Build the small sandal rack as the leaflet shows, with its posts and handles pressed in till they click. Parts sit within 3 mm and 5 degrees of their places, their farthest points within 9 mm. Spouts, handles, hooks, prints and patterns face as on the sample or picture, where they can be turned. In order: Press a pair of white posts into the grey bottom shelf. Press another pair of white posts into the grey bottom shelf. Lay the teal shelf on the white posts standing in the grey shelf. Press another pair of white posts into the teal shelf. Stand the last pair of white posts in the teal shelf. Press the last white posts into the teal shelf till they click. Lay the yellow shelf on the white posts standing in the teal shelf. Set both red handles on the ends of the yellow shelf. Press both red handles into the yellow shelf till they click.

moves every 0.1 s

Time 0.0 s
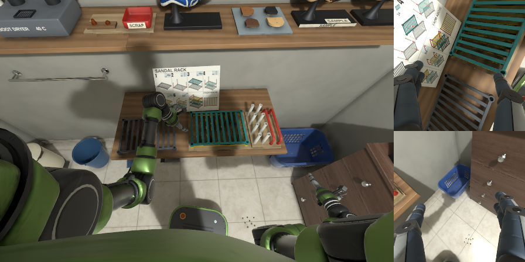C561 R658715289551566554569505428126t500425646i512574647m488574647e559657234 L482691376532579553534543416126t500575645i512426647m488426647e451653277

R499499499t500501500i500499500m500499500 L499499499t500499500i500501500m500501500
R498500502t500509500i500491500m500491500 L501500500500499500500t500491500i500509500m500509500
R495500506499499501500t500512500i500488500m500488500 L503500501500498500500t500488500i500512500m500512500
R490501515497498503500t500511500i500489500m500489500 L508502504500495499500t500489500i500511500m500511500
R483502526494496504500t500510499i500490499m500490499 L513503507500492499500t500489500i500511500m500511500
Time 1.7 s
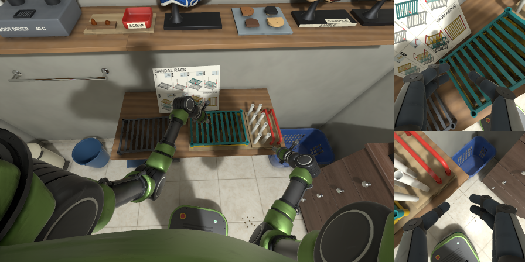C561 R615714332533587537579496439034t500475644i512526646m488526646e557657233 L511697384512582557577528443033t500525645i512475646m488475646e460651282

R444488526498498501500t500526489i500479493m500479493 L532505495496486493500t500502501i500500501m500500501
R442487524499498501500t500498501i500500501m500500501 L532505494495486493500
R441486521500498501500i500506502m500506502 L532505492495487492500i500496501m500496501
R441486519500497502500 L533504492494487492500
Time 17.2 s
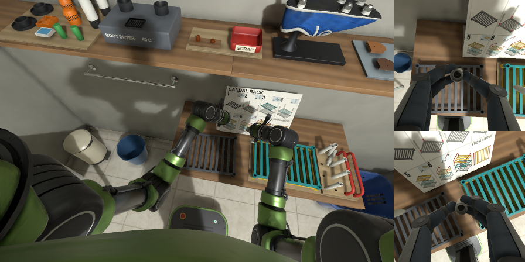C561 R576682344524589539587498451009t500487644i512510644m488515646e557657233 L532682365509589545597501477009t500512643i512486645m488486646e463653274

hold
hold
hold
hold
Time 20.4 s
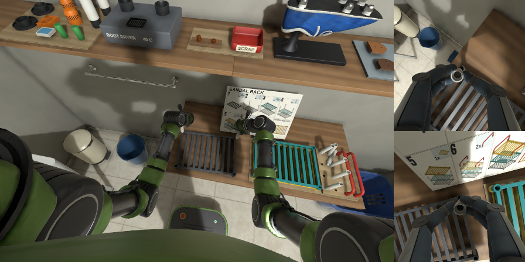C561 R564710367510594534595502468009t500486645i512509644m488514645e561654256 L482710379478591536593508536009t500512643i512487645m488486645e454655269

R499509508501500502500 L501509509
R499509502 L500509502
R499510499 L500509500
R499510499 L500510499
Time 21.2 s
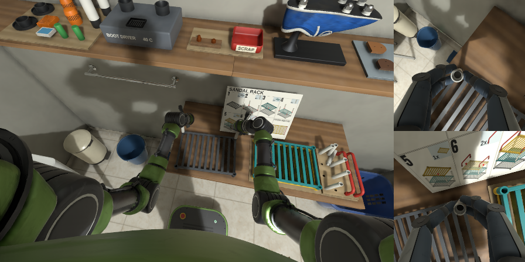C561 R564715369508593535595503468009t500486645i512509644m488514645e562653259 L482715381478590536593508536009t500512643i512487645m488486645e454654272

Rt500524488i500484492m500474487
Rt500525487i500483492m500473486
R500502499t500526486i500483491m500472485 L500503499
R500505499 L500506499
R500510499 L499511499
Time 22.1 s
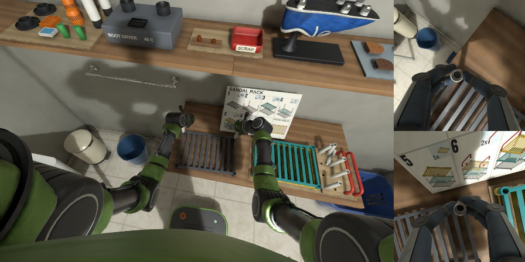C561 R565716371509593536595504468008t500487644i512509643m488515645e563653263 L483716384478590538593507537008t500511643i512486645m488486645e455654275

R500517499 Lt500465475i500529484m500531483
Rt500535476i500476487m500469485 L499518498t500465474i500531482m500533482
Rt500537473i500474485m500467483 Li500532482m500534482
Rm500466483 Lt500465475m500535482
R501514498t500521489i500486494m500482494 L499515498t500481490i500518493m500519493
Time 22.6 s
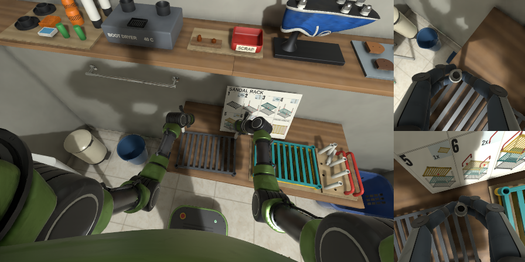C561 R564716371509593536595503468006t500488642i512508643m488516644e562653262 L483716384477590538593508537008t500510641i512486645m488484645e455654275

R501511498t500499500i500501500m500499500 L499511498t500500501i500501500m500501500
R501507498t500498500i500502500m500501500 L498507498t500502500i500499500m500499500
R501503498t500498500i500503500m500503501 L498502498t500503500i500498499m500498500
R500494499t500498500i500504500m500503500 L499493498t500503499i500497499m500497500
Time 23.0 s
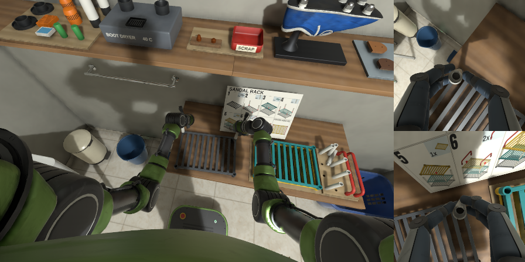C561 R564717368509594534595503468013t500484643i512510644m488518645e562653259 L482717381478591536593509536014t500514642i512483646m488482645e454654272

R500486497t500493501i500512501m500508501 L500485497t500508501i500492500m500493501
R499483495t500490501i500513502m500510501 L500481493t500511503i500491501m500491501
R498484494t500491502m500507502 L502479490t500510503i500493501m500494501
R497483492i500507502m500502501 L505475486
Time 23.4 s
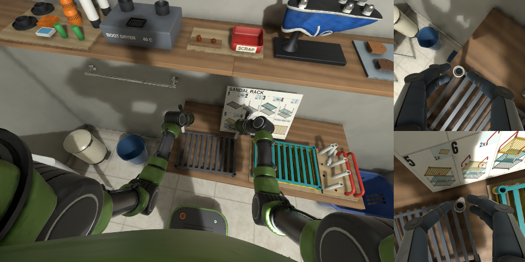C561 R564712368509593535595503468032t500475645i512522645m488527646e562653258 L483711380478590536593508536032t500524645i512475646m488475646e454655270

R496479488m500499501 L508468480t500503501
R493473482 L507465477501503498500
R488467476500499500500t500499500 L501465478502509497500
R478469475501495500500 L494472484503515495500
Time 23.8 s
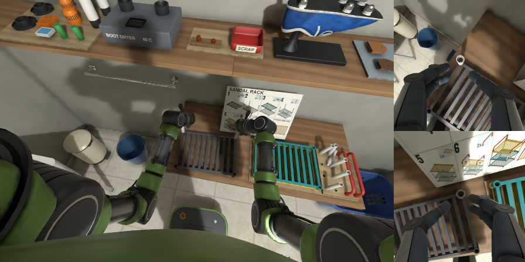C561 R561703362508593535595503469034t500474645i512525646m488525647e560655252 L484700372482590539595506531034t500526645i512475646m488474646e452656263

R464477481501490500500 L487480493504519494500t500501500
R451488489501485499500i500501500 L482488501505520493500
R443497496502482499500 L480492505505521493500
R440502500502480499500 L480493507506522493500
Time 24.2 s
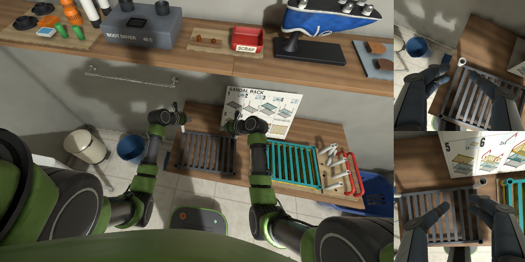C561 R545699359503593537599502485035t500473645i512525646m488525647e558655249 L479696373499589546600497508035t500527645i512475646m488474646e450656261

R440503501502479500500 L480493506506522493500
R439503501502479500500 L480493505506522493500
R439503501502479500500 L480493504505522493500
R440503501502479500500 L480492505505522493500
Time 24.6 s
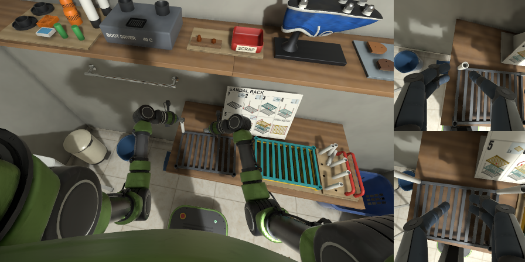C561 R524700360495592539600502510035t500473645i512526646m488525647e556655253 L473693375519585549598489482035t500527645i512475646m488474646e449656264

R441504501502479500500 L480492506505522493500
R445503501502481500500 L481493506505520493500
R452503501502484500500 L483494505505518494500
R463502500502487500500 L487495503504515495500
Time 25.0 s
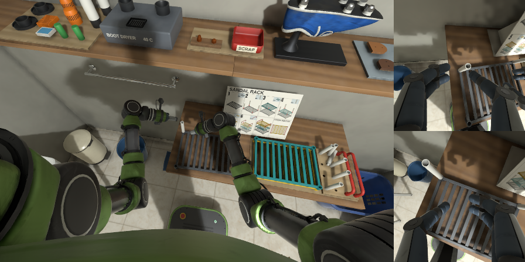C561 R506702361487591539595500530035t500473645i512526646m488525647e552653259 L468691377537580547590483459035t500527645i512475646m488474646e446654272

R475501499501491500500 L491496502503511497500
R485500499501494500500 L495497500
hold
L500499499500501500500
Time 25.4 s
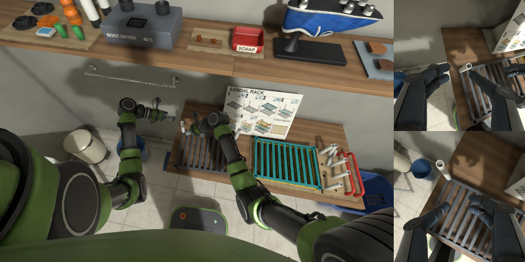C561 R501702361485591539593500537035t500473645i512526646m488525647e550652262 L466690378542578546586482452035t500527645i512475646m488474646e444653276

hold
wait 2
L501499499
hold
R502500498 L503499499
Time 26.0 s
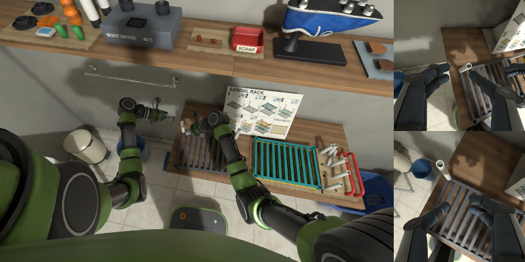C561 R501702361484591539593500537035t500473645i512526646m488525647e550652262 L466690378542578546586482452035t500527645i512475646m488474646e444653276

hold
hold
hold
hold
B501498497
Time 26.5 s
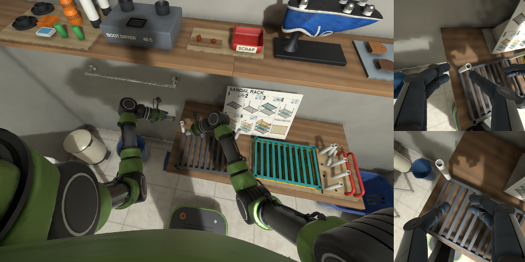C561 R501702361484591539593500537035t500473645i512526646m488525647e550652262 L466690378542579546586482452035t500527645i512475646m488474646e444653276

B503493490
B507485480
L504499499 B510477469
B513470458
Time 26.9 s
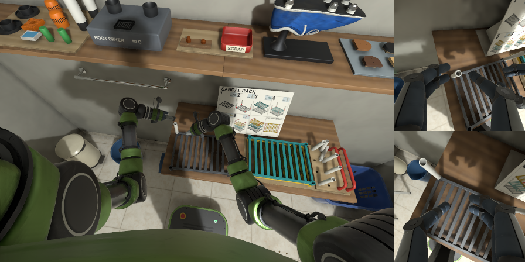C561 R503702361485591539593499537035t500473645i512526646m488525647e553652263 L468691378542578546586482452035t500527645i512475646m488474646e447653277

B515463449
B518457441
B519452434
B520449429
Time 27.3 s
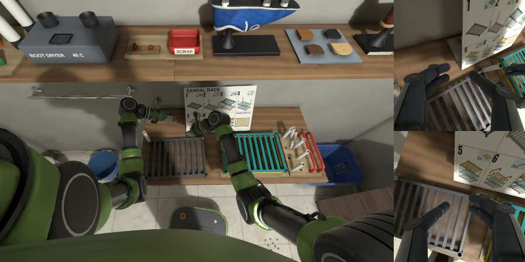C561 R502702361484591539593500537035t500473645i512526646m488525647e551652261 L467691378542579545586482452035t500527645i512475646m488474646e445653275

B521446425
B522444423
B522443422
B521443423
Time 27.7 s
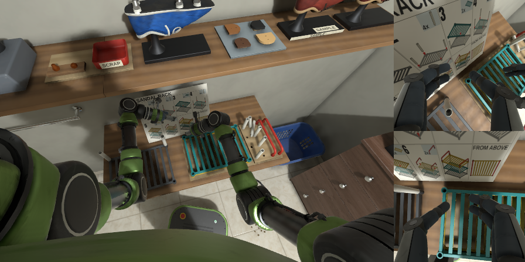C561 R501702360484591539593500537035t500473645i512526646m488525647e550652261 L467691377542579545586482452035t500527645i512475646m488474646e445653275

B521445425
B520449429
B519453434
B517458441
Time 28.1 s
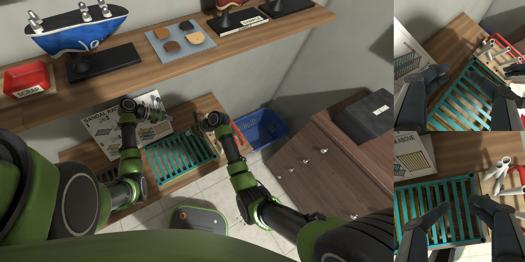C561 R500702360484591539593500537035t500473645i512526646m488525647e549652261 L466690377542579545586482452035t500527645i512475646m488474646e443653275

B515464449
B512470458
B510477468
B507485479
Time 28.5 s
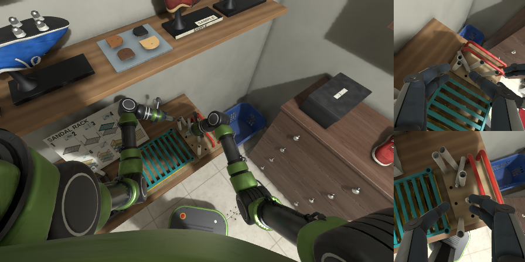C561 R500702360484591539593500537035t500473645i512526646m488525647e548652261 L466690377542579545586482452035t500527645i512475646m488474646e443653275

B503493490
hold
hold
hold
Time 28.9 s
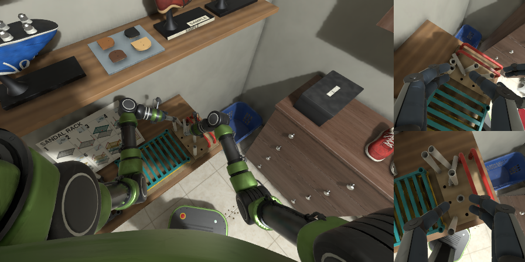C561 R501702361484591539593500537035t500473645i512526646m488525647e550652262 L466690378542579546586482452035t500527645i512475646m488474646e444653276

hold
hold
hold
hold
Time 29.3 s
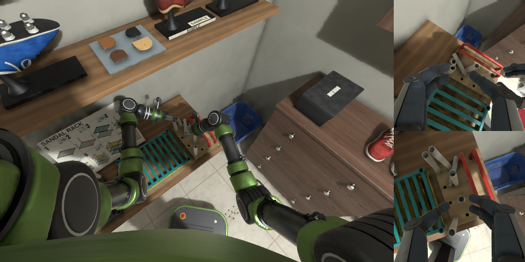C561 R501702361484591539593500537035t500473645i512526646m488525647e550652262 L466691378542579545586482452035t500527645i512475646m488474646e444653276

hold
hold
R500501499 L501503501
R500504501 L502507505500501500500
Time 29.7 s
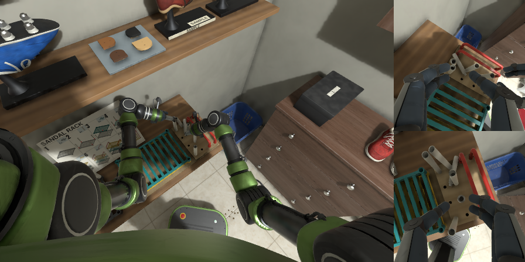C561 R501702361484591539593500537035t500473645i512526646m488525647e550652262 L466691378542578546586482452035t500527645i512475646m488474646e444653276

R501509503 L505516511501503500500
R501513504 L507523517501504500500
R500518505500501500500 L509532522502506501500
R499521506 L509537524502506501500
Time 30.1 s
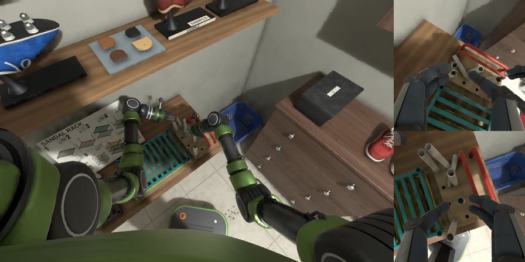C561 R501706362484591539593500537035t500473645i512526646m488525647e549651264 L468698383544578544584483448035t500527645i512475646m488474646e444651282

R499522504 L509539520501505501500
R500520502 L510538513501503500500
R501518499 L510533507
R501515498t500504500i500496500m500496500 L508528503t500496500i500503500m500503500
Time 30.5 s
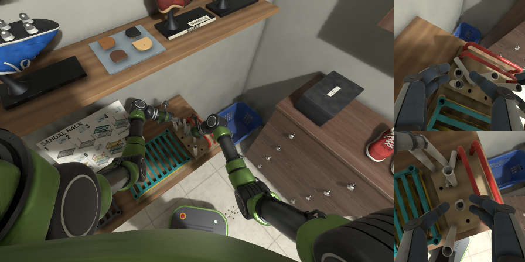C561 R501714363485591539593500536035t500473645i512526646m488525647e549651265 L472711389546578543581483444035t500527645i512475646m488474646e443647291

R501512498t500511500i500488500m500488500 L506520501t500489500i500511500m500511500
R501508499t500511500 L505515500t500489500i500511500m500511500
R501504500t500504499i500497499m500496499 L503508500t500498500i500501500m500501500
Rt500519492i500486494m500485494 L502504499t500488496i500509497m500509497
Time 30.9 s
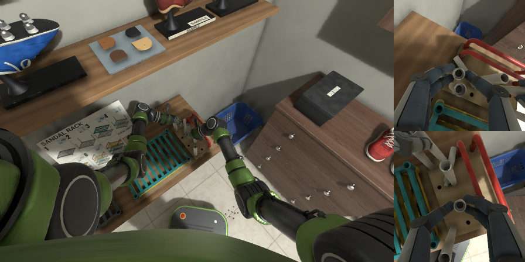C561 R501717364485591539593500536016t500483645i512516646m488515647e549650266 L473717390546577543581483444017t500517645i512483646m488483646e443646295

R500500499t500505499i500496499m500496499 Lt500497500i500503500m500503500
Rt500519492i500484495m500484494 Lt500486495i500511497m500511497
Rt500530482i500474488m500474487 Lt500474485i500523490m500522491
Rt500535476i500470484m500469483 Lt500462471i500533481m500532482
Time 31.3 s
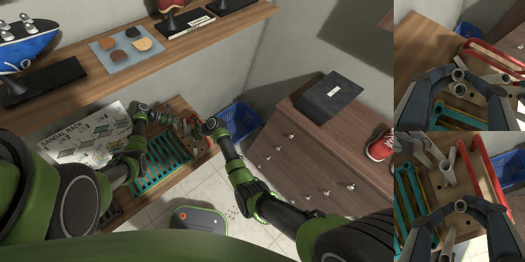C561 R501717364485591539593500536010t500487644i512513646m488513646e549650266 L473718390546578543581484444010t500513644i512485646m488486646e443646295

R501495499t500534477m500470484 L500494498t500465475i500531482m500530483
R500489499i500471484m500468483 L499488498t500466477i500531483m500531483
R500478499t500534477i500470483m500468482 L498477497t500466477i500532482m500533482
R500467499 L497466497t500466476i500533481m500533481
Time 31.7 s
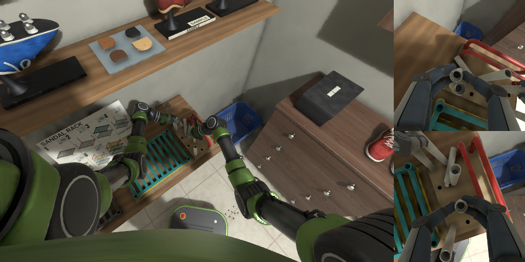C561 R501715363485591539593500536009t500488643i512513645m488514646e549650265 L473715389546578543581484444008t500511642i512486646m488486646e444647293

R500456498 L498454498
R501448498 L501445499
R501444499 L503440500
R502443499i500469482m500467481 L503440499
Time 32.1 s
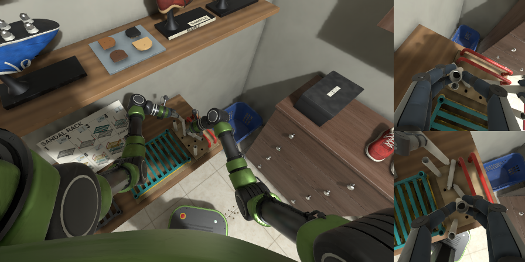C561 R501699364485591539593500536008t500488643i512513645m488514646e549651265 L472698390546578544581484444008t500511642i512486646m488486646e444648290

R504449497500501500500 L500449493499497501500t500466476i500534480m500534480
R506458493 L496460488498494502500
R507472490500502499500 L494474486498493502500
R508485489500502499500 L494486488498494502500
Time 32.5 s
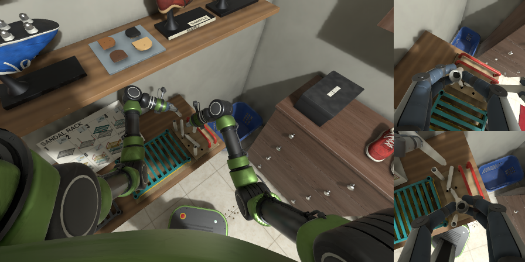C561 R502684362485591540594500535008t500488643i512513645m488514646e549651264 L471684387542579544584484448008t500511642i512486646m488486646e444650285

R506494492 L496494492
R504497496500501500500
R502499499
hold
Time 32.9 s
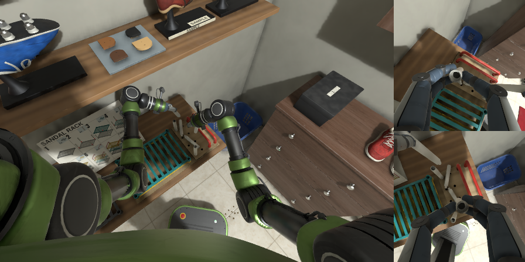C561 R503682361487591540594499534008t500488643i512513645m488514646e550651263 L470682385540580545586485451008t500511642i512486646m488486646e445651284

hold
hold
Lt500466477i500534479 B499501502
B496503510
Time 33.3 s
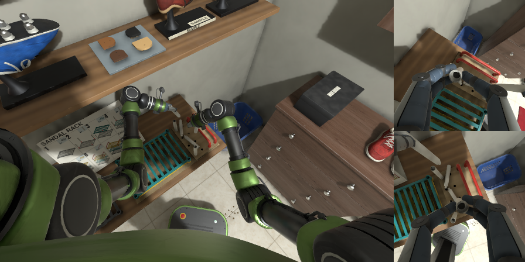C561 R503682360487591540594499534008t500488643i512513645m488514646e550651263 L470682385540580545586485451008t500511642i512486646m488486646e444651283

B492506521
Rt500533478i500468481 B487510531
B483513541
L497499497 B479516551
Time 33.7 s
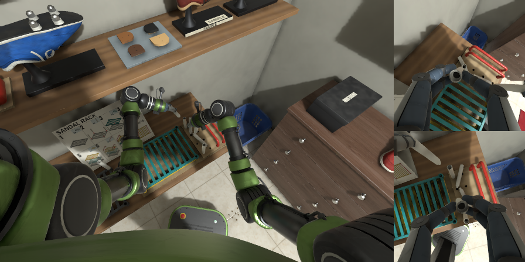C562 R503682360486591539594500534008t500488643i512513645m488513646e549651262 L469682385539580545586485451008t500511642i512486646m488486646e443651282

Lt500467478m500535479 B476518559
B473520565
B470521571
B469523575
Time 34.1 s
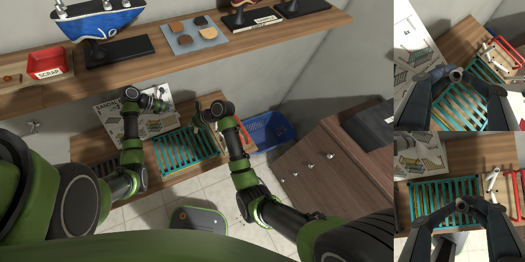C561 R503682360487591539594499534008t500488643i512513645m488513646e550651262 L470683385540580545586485451008t500511642i512486646m488486646e445651283

B468523578
B467523579
B467523578
B468523576
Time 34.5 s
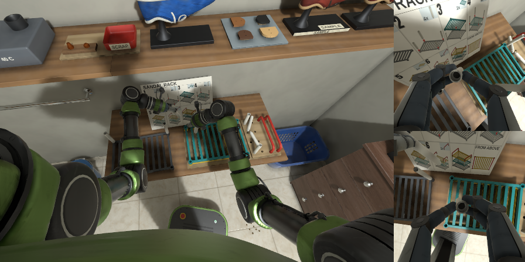C561 R504682360487591539594499534008t500488643i512513645m488513646e550651262 L470682385540580545586484451008t500511642i512486646m488486646e445651283

B470522572
Rt500532479 B472520567
B475518561
B479516553
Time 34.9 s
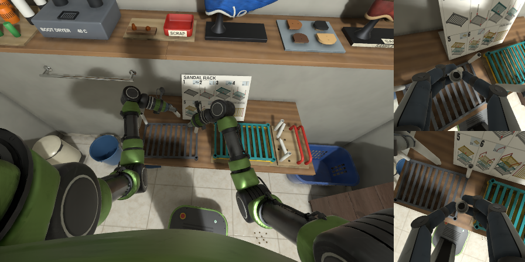C561 R504682361487591540594499534008t500488643i512513645m488513646e551651263 L471682385540580545586484451008t500511642i512486646m488486646e446651284

B483513544
B486510534
Lt500467479i500535478m500535478 B490508524
B495505513
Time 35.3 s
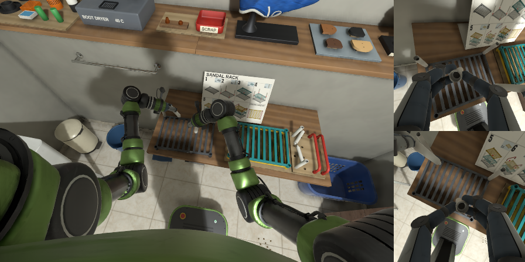C561 R504682361487591540594499534008t500488643i512513645m488513646e551651264 L471682386540580545586484451008t500511642i512486646m488486646e445651284

hold
hold
Rt500532480i500467480m500466480
hold
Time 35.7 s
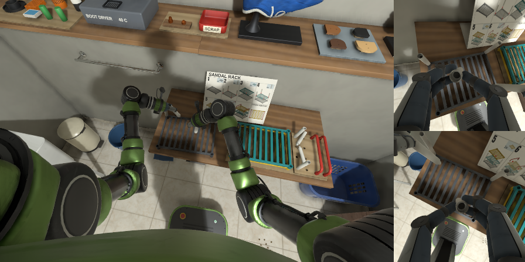C561 R504682361487591539594499534008t500488643i512513645m488513646e550651263 L470683385540580545586485451008t500511642i512486646m488486646e444651283

hold
Lt500468480
hold
hold
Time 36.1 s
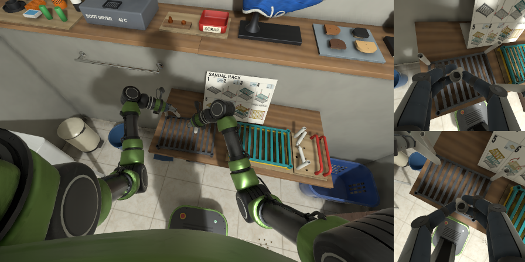C561 R503682361487591540594499534008t500488643i512513645m488513646e550652263 L470682385540580545586485451008t500511642i512486645m488486646e445651284

hold
hold
hold
hold
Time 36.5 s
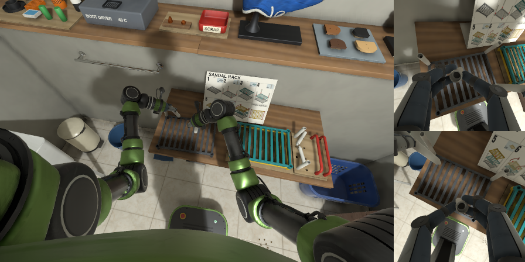C561 R503682361487591540594499534008t500488643i512513645m488513646e550651263 L470682385540580545586485451008t500511642i512486645m488486646e444651283

hold
R502500497 L499500496500499501500
R504502496500501500500 L497503493499497501500
R507506492500502499500t500531481 L493507488498493503500
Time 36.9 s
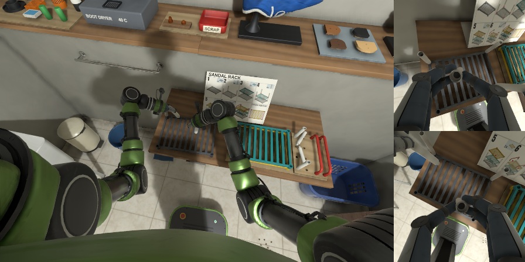C561 R504683360487591540594499533008t500488643i512513645m488513646e550652262 L469683384538581545587485453008t500511642i512486645m488486646e445651282

R510509489500503499500 L489510482497490504500
R514513484500504498500 L485514475497486505500
R518516481499505498500 L482517469496484506500
R522521476499506498500 L480520466495482507500
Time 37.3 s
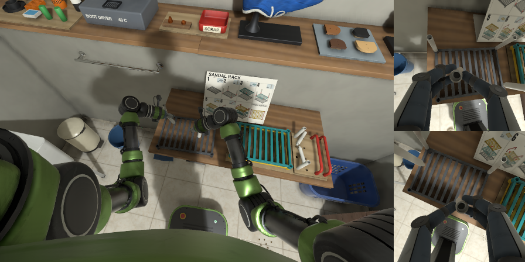C561 R509688355491591539596497529008t500488643i512513645m488513646e552653257 L463688376526585547594489468008t500511642i512486645m488486646e446654273

R525523474499507497500 L479521465495481508500
R526525472499507497500 L478522465495480508500
R527526472499507497500 L478522465494480508500t500468481
R526526472499507497500 L478522465494480508500
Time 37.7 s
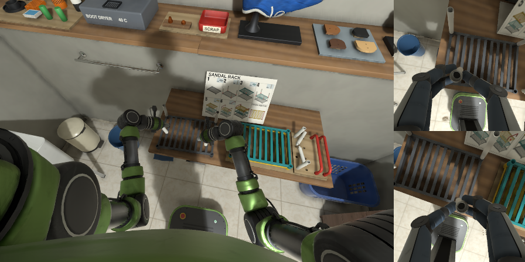C561 R517696346497592539598495521008t500488643i512513645m488513646e555656246 L455696365507589545600496491008t500511643i512487645m488486645e448656259

R526526472499508497500 L478522465494480508500
R524524474499507497500 L478522466495481508500
R522521476499506497500 L478521467495481508500t500469482i500534479
R518517480500505498500 L481519470496483507500
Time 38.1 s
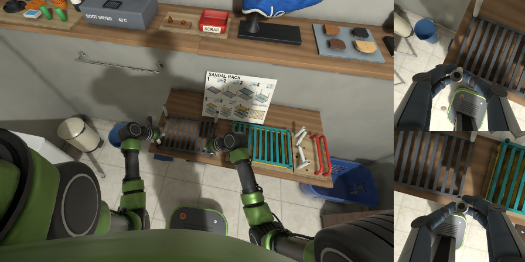C561 R525704338503593538599492513008t500488643i512513645m488513646e558657236 L447704354490592539599506513008t500512643i512487645m488486645e450656247

R515514484500504498500 L484516475496485506500
R511511488500503498500 L488512481497489505500t500470483i500532480m500533479
R507507492500502499500 L492507487498493503500
L496504493499496502500t500471484i500531481m500532480
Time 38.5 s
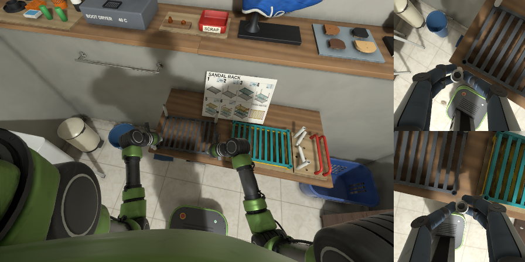C561 R529708334505593537599490510008t500488643i512513645m488513646e559656231 L443708348480592534596511525008t500512643i512487645m488487645e451656240

hold
Rt500531482i500467479
hold
L500499498
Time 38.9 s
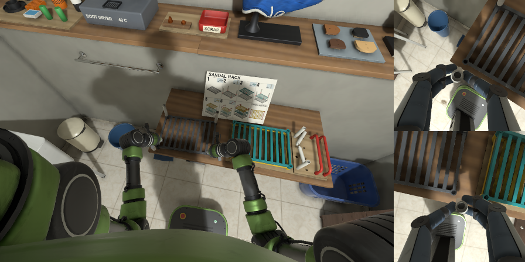C561 R529708334505593537599490510008t500488643i512513645m488513646e559656230 L442708348479592533596512526008t500512643i512487645m488487645e451656239

hold
hold
Rt500530483i500468480m500467480
L499500499
hold
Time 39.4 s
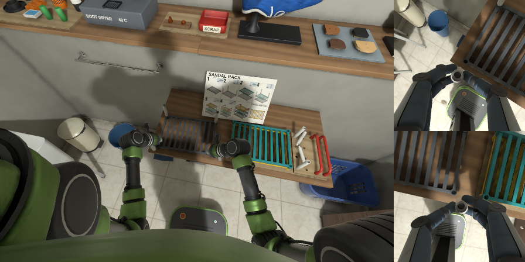C561 R529708334505593537599490510009t500487643i512513645m488513645e559656230 L442708348479592533596512526008t500512643i512487645m488487645e451656239

hold
L500499499t500472485i500530482m500531481
hold
hold
